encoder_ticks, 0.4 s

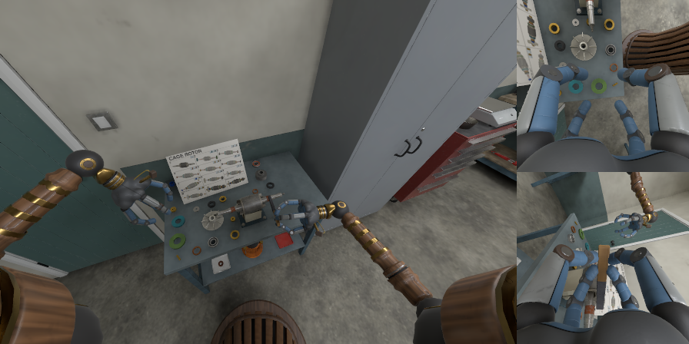R joints 86 39 -107 100 125 -74 -33, 493 -86 203, -13 99 -4, 85 13 50, 23, tips 0 -22 176, 20 4 175, 1 20 175, -21 -4 175. L joints 92 70 -89 120 95 -89 91, 493 399 284, 0 -42 -91, -47 -80 37, 79, tips 0 49 179, 50 0 179, 0 -50 179, -49 0 179. Torso joints 469. Base. Head 0 46. Camera 115 1 895, 69 0 -72, 0 -100 0
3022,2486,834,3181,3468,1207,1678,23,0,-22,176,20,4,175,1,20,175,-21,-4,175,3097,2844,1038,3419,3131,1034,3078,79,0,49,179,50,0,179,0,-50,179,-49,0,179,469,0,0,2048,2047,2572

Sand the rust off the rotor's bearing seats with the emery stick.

2988,2481,862,3151,3469,1201,1672,8,1,-14,171,8,-12,167,-12,7,167,-8,11,167,3096,2844,1038,3417,3131,1034,3077,80,0,50,179,50,0,179,0,-50,179,-50,0,179,469,0,0,2048,2045,2574
